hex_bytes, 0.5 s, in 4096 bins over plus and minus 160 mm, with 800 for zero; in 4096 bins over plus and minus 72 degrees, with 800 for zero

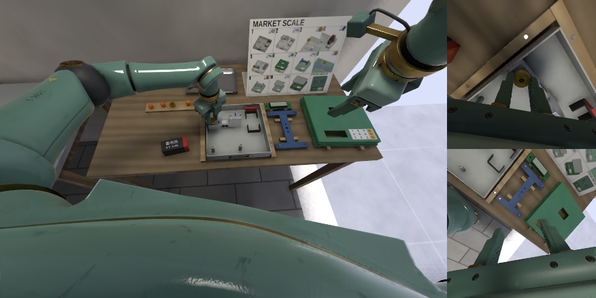R 273 256 256, 6 94 34, 50 -32 80, 62. L -47 498 387, 0 100 0, 74 0 67, 25. Base. Camera 566, 0 90 45, 100 0 0

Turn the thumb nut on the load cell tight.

80080080080080080070580080A8038047FBE9ED52800800800
